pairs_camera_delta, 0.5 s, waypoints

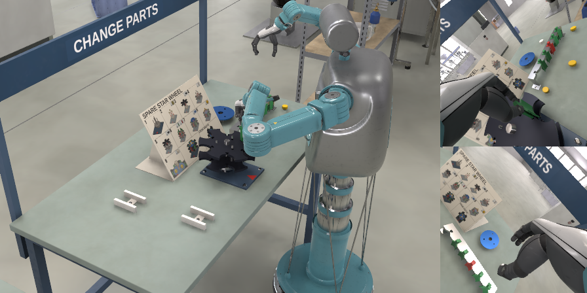R 198 -412 2503, -1 84 54, -96 -16 22, 60, tips 15 9 125, 21 85 125, 4 84 125. L 92 -93 2271, -2 83 56, 54 48 -69, 1, tips 18 -36 124, 17 -58 125, 6 -45 63. Base. Camera 1348, 1 -84 -54

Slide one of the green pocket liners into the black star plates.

R: position x=-1 y=+0 z=+1 rotation rx=-0.5 ry=+0.6 rz=+0.4 grip=+1 thumb thumb_x=+0 thumb_y=+0 thumb_z=+0 index index_x=+0 index_y=+1 index_z=+0 middle middle_x=+0 middle_y=+0 middle_z=+0 | L: position x=+0 y=-1 z=-3 rotation rx=-0.2 ry=+0.3 rz=-0.1 grip=-1 thumb thumb_x=+2 thumb_y=-27 thumb_z=-12 index index_x=+4 index_y=+27 index_z=-13 middle middle_x=+0 middle_y=+0 middle_z=+0 | base forward=+0 left=+1 turn_left=+0.0
